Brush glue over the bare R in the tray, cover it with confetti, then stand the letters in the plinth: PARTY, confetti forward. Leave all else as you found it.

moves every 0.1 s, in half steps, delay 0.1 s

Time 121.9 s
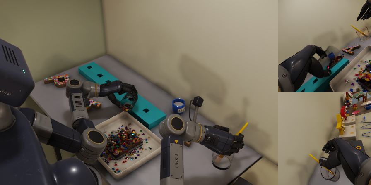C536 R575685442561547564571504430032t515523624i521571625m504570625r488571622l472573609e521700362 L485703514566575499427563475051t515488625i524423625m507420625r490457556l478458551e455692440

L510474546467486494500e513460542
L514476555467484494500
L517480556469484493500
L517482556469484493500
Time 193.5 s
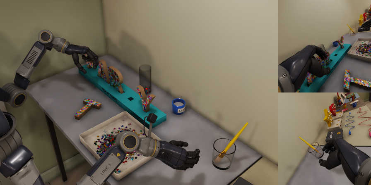C536 R541701440563547562568504427032t515523624i521571625m504570625r488571622l472573609e441711377 L438690554537588470407537494038t515479624i524427625m506427625r490460566l478461559e353707533

L498522464514528518500
L497524462513528516500
L497526460513530516500
L496530458513528516500
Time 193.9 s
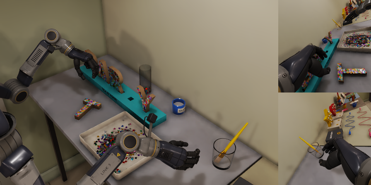C536 R541701440563547562568504427032t515523624i521571625m504570625r488571622l472573609e441711377 L437696546518595474405523519038t515479624i524427625m506427625r490460566l478461559e355704535

L493534457513528516500
L492538456513528516500
L491540456513528516500
L490538461512526514500
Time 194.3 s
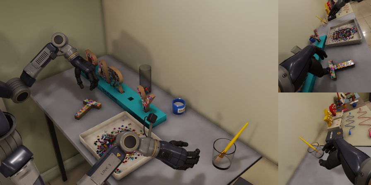C536 R541701440563547562568504427032t515523624i521571625m504570625r488571622l472573609e441711377 L436705537501598482409508541038t515479624i524427625m506427625r490460566l478461559e357704535

L491530467509520511500
L493518479506512508500
L496506491
L497500499
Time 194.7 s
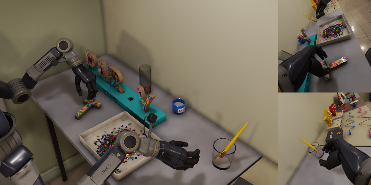C536 R541701440563547562568504427032t515523624i521571625m504570625r488571622l472573609e441711377 L434710532493599487414500550038t515479624i524427625m506427625r490460566l478461559e359704534

hold
hold
L500512500
L500528500502502499500
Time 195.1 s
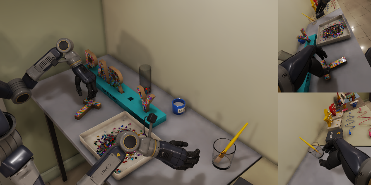C536 R541701440563547562568504427032t515523624i521571625m504570625r488571622l472573609e441711377 L434711532493599487413500550038t515479624i524427625m506427625r490460566l478461559e358704533

L497544499
L499554498
L500548500
L498536501
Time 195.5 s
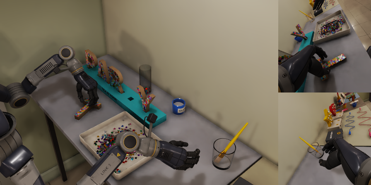C536 R541701440563547562568504427032t515523624i521571625m504570625r488571622l472573609e441711377 L435721532493599488414500551038t515479624i524427625m506427625r490460566l478461559e356709530

L498530501e488508496
L498524501
L497514499
hold
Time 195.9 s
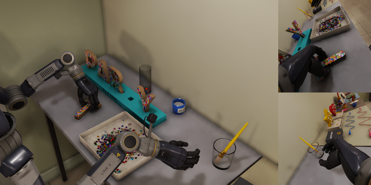C536 R541701440563547562568504427032t515523624i521571625m504570625r488571622l472573609e441710377 L435727532493599488414500551038t515479624i524427625m506427625r490460566l478461559e354710529

hold
Lt500496500i500503500m500503500
Lt500495500i500504500m500504500
Li500504500
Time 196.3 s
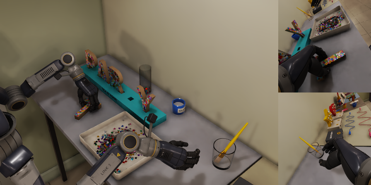C536 R541701440563547562568504427032t515523624i521571625m504570625r488571622l472573609e441710377 L435727532493599488414500551033t515477624i524429625m506429625r490460566l478461559e354710529

Lt500496500i500504500m500504500
Lt500496500i500504500m500504500
Lt500496500i500504500m500504500
Lt500496500i500504500m500504500
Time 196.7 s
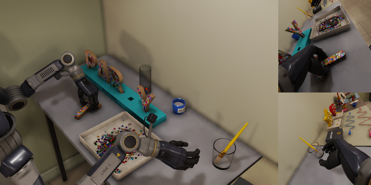C536 R541701440563547562568504427032t515523624i521571625m504570625r488571622l472573609e441710377 L435727532493599488414500551023t515472624i524434625m506434625r490460566l478461559e354710529

Lt500496500i500504500m500504500
Lt500499500i500505500m500504500
Li500501500m500499500
Lt500494498i499502499m500501499r500500499
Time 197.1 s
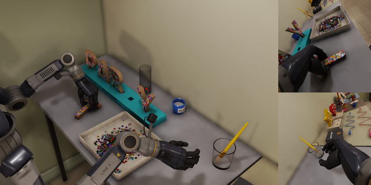C536 R541701440563547562568504427032t515523624i521571625m504570625r488571622l472573609e441710377 L435727532493599488414500551020t515472625i524437626m506436625r490460566l478461559e354710529

Lt501487496i499504498m500503498r500500497l501499498
Lt501485496i499506498m500506498
Li499507498r500500497l501499497
Lm500506498r500500497
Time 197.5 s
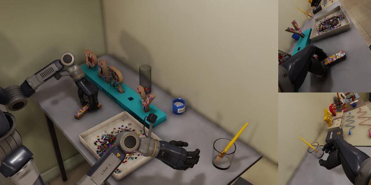C536 R541701440563547562568504427032t515523624i521571625m504570625r488571622l472573609e441710377 L435727532493599488414500551018t515469624i524436625m506436625r490460564l479460557e354710529

Lr500500497l500500498
Lr500500497l500500498
L498496501r500500497l500500498
L498484501
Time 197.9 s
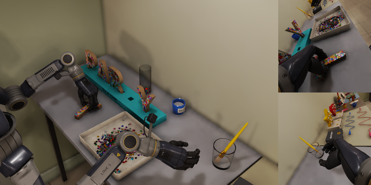C536 R541701440563547562568504427032t515523624i521571625m504570625r488571622l472573609e441710377 L435727532493599488414500551018t515469624i524436625m507436625r490460560l479460554e354710530

L497468499501502497500t502488496r500499497l500499498
L499458492507502491500
L501454487514502486500
L507462486519504479500r499499498l500499498
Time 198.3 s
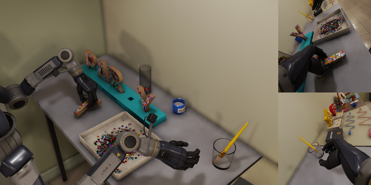C536 R541701440563547562568504427032t515523624i521571625m504570625r488571622l472573609e441710377 L435718531499600493415503552018t515469624i524436625m507436625r490459557l478459552e354709530

L512472486522504476500
L516476487524504475500
L520476490524504475500m499506498r500498499
L523478493523506473500
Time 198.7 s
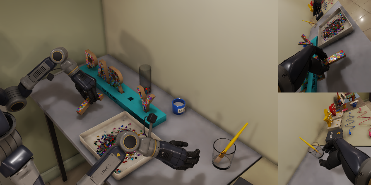C536 R541701440563547562568504427032t515523624i521571625m504570625r488571622l472573609e441710377 L440713529518598511418508556018t515469624i524436625m507436625r490458556l478458551e353712528

L526478496523506473500
L528476499523504473500
L531478502524504475500
L534480503524504475500
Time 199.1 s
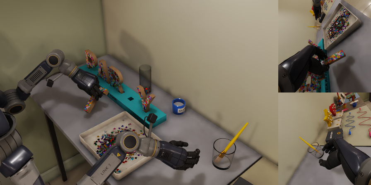C536 R541701440563547562568504427032t515523624i521571625m504570625r488571622l472573609e441710377 L448707529537589528422514561018t515469624i524436625m506436625r490457555l478458551e352714526

L535480505523504473500
L535478507523504473500
L538478508523504473500
L542480508523506473500
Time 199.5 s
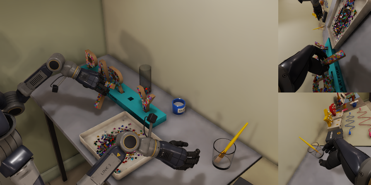C536 R541701440563547562568504427032t515523624i521571625m504570625r488571622l472573609e441710377 L457702531555573541427517566018t515469624i524436625m506436625r490457555l478458551e352715524

L545480514524506475500
L548480517524504475500
L551480520523504473500
L555480523523504473500
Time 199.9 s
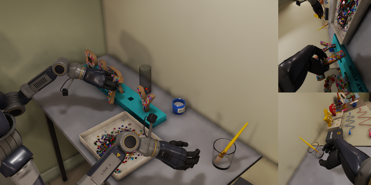C536 R541701440563547562568504427032t515523624i521571625m504570625r488571622l472573609e441710377 L469697535569552551433518572018t515469624i524436625m506436625r490457555l478458551e354715524

L554482525522504474500
L543486521518504480500t500488497
L530490516512502486500
L514494507
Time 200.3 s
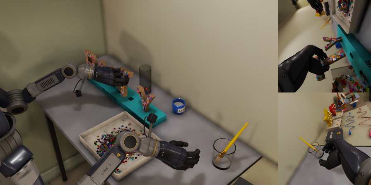C536 R541701440563547562568504427032t515523624i521571625m504570625r488571622l472573609e441710377 L480694540576535555438517576018t515469624i524437625m506436625r490457555l478458551e357712525

L501496502501500497500
hold
hold
hold
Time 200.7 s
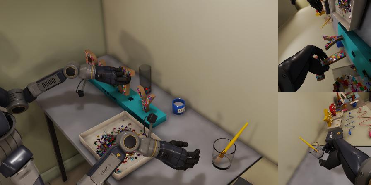C536 R541701440563547562568504427032t515523624i521571625m504570625r488571622l472573609e441710377 L480693540577533555438518576018t515469624i524437625m506436625r490457555l478458551e357712525

hold
L507508506
L514518512498500501500
L517526515498498501500
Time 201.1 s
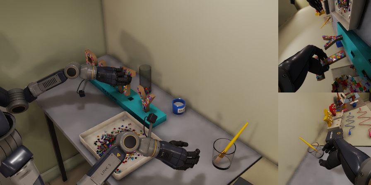C536 R541701440563547562568504427032t515523624i521571625m504570625r488571622l472573609e441710377 L482696542577534555438518576018t515469624i524437625m506436625r490457555l478458551e358711526

L516528513498498501500
L510524509
L502518504
L496514502
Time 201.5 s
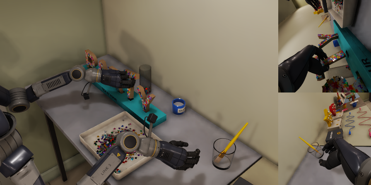C536 R541701440563547562568504427032t515523624i521571625m504570625r488571622l472573609e441710377 L485701544576535555437518575018t515469624i524437625m506436625r490457555l478458551e359711526

L497510503
L499506507
hold
L497500497508498499500
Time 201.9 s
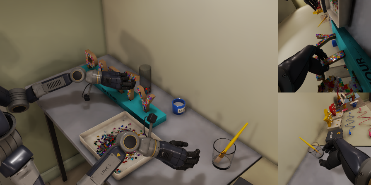C536 R541701440563547562568504427032t515523624i521571625m504570625r488571622l472573609e441710377 L485703545576535555437518575018t515469624i524437625m506436625r490457555l478458551e358711526

L495500489517498495500
L494502481524498495500
L493504483524498495500
L493506483520498496500
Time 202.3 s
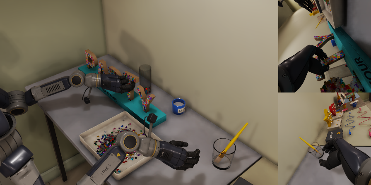C536 R541701440563547562568504427032t515523624i521571625m504570625r488571622l472573609e441710377 L485704542576523561436508577018t515469624i524437625m506436625r490457555l478458551e356714523

L495506487518498497500
L495510489512500497500
L496512491507500497500
L496514495504500498500
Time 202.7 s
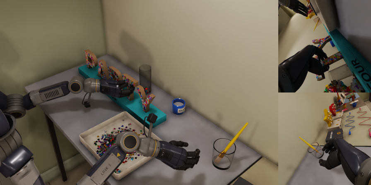C536 R541701440563547562568504427032t515523624i521571625m504570625r488571622l472573609e441710377 L484706540576515563436502576018t515469624i523437625m506436625r490457555l478458551e355716521

L497516497
L498510501
hold
hold
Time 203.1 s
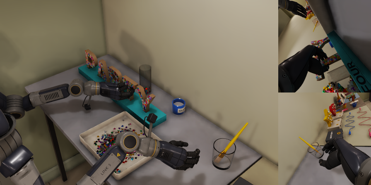C536 R540701440563547562568504427032t515523624i521571625m504570625r488571622l472573609e441710377 L484707539576515563436502577018t514469624i523437625m506436625r490457555l478458551e354716521

Lt502490498i500505499m500505499
Lt501497499i500502499m500502499
Lt500501500i500499500m500499500
Lt500502500i500497500m500497500
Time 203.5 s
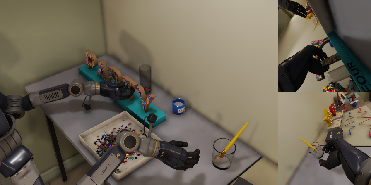C536 R541701440563547562568504427032t515523624i521571625m504570625r488571622l472573609e441710377 L484708539576515563436502577020t514471624i524437625m506436625r490457555l478458551e354716521

Lt500503500i500496500m500496500
Lt500504500i500495500m500495500
Lt501507500i500494500m500494500r500502504l500502504
Ll500501503
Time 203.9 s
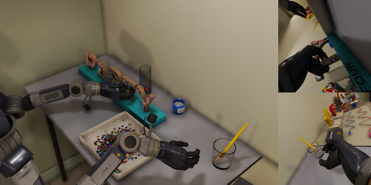C536 R541701440563547562568504427032t515523624i521571625m504570625r488571622l472573609e441710377 L484708539576515563436502577030t514475624i524431625m506431625r490457556l478459551e354716521

Li500497500r500502507l501502506
Lr500500504
L496496500r500500503l500500503
L488494492r500500502l500500502
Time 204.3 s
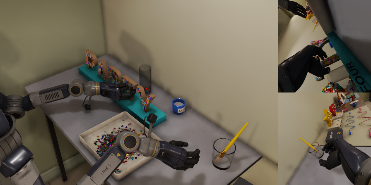C536 R541701440563547562568504427032t515523624i521571625m504570625r488571622l472573609e441710377 L484708539576515563436502577036t514479624i524428625m506428625r490459563l478460557e354716520

L475492482r500500502l500500502
L461484469r500500502
L452474462r500500502
L448458459
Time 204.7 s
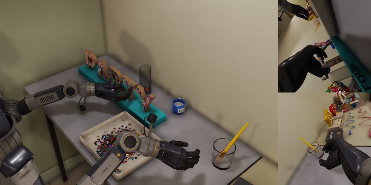C536 R541701440563547562568504427032t515523624i521571625m504570625r488571622l472573609e441710377 L477705533576515563436502577036t515479624i524428625m506428625r490459565l478461559e350721514

L451442460r500501501
L459436463
L465438467
L475452476
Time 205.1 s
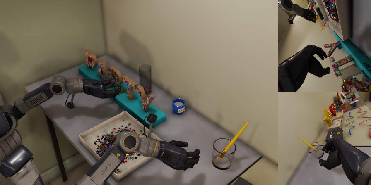C536 R541701440563547562568504427032t515523624i521571625m504570625r488571622l472573609e441710377 L467692525576515563436502577036t515479624i524428625m506428625r490460566l478460559e348723510

L483468485
L491482493
L495494498
hold
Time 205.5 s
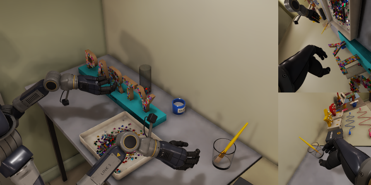C536 R541701440563547562568504427032t515523624i521571625m504570625r488571622l472573609e441710377 L465687523576515563436502577036t515479624i524428625m506428625r490460566l478460559e349723511

hold
L486498504498496501500t500509500i500491500m500491500
L471498508497490503500t500517500i500482500m500483500
L451496512496484506500t500524500i500477500m500476500
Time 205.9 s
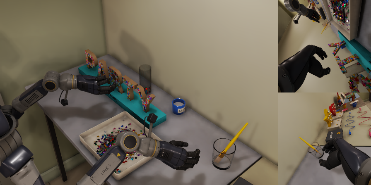C536 R541701440563547562568504427032t515523624i521571625m504570625r488571622l472573609e441710377 L462687524573517566433502574051t514486624i524420625m506420625r490460566l478460559e348724509

L433492517494478507500t501525499i500478500m500474500
L421492520493472509500t501519498i500486500
L418494521493470509500
L420494522493470509500i500495499m500497500
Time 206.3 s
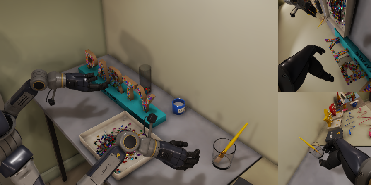C536 R541701440563547562568504427032t515523624i521571625m504570625r488571622l472573609e441710377 L446686528558524577420500560096t515511623i524398625m506395625r490460566l478460559e344727503

L428494519492474508500
L445494514494480507500
L465498510498486505500
L483498505
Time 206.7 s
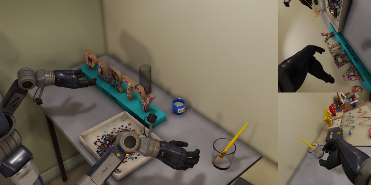C536 R541701440563547562568504427032t515523624i521571625m504570625r488571622l472573609e441710377 L433686532544530584412498547096t515512623i524394624m506394625r490460566l478460559e342728501

hold
hold
hold
hold
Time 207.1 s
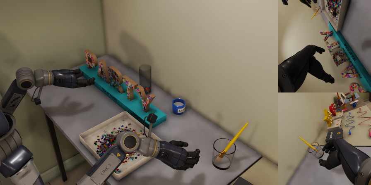C536 R541701440563547562568504427032t515523624i521571625m504570625r488571622l472573609e441710377 L433686532544530585411498546096t515512623i524394624m506394625r490460566l478460559e342728501

hold
hold
hold
hold
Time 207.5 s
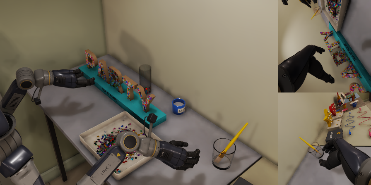C536 R541701440563547562568504427032t515523624i521571625m504570625r488571622l472573609e441710377 L433686532544530585411498546096t515512623i524394624m506394625r490460566l478460559e342728501

hold
hold
hold
hold
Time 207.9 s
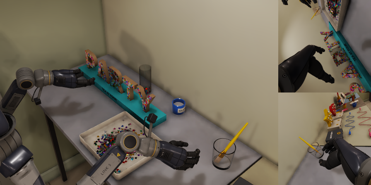C536 R541701440563547562568504427032t515523624i521571625m504570625r488571622l472573609e441710377 L433686532544530585411498546096t515512623i524394624m506394625r490460566l478460559e342728501

hold
hold
hold
hold
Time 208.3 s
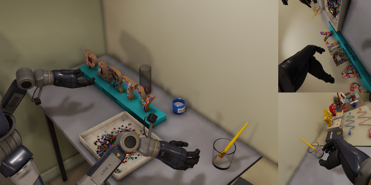C536 R541701440563547562568504427032t515523624i521571625m504570625r488571622l472573609e441710377 L433686532544530585411498547096t515512623i524394624m506394625r490460566l478460559e342728501

hold
hold
hold
hold
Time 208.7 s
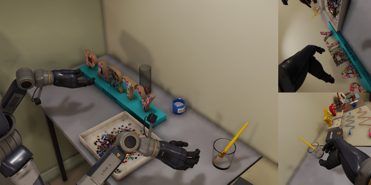C536 R541701440563547562568504427032t515523624i521571625m504570625r488571622l472573609e441710377 L433686532544530585411498547096t515512623i524394624m506394625r490460566l478460559e342728501

hold
hold
hold
hold
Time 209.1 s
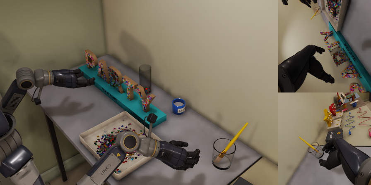C536 R541701440563547562568504427032t515523624i521571625m504570625r488571622l472573609e441710377 L433686532544530585411498547096t515512623i524394624m506394625r490460566l478460559e342728501

done
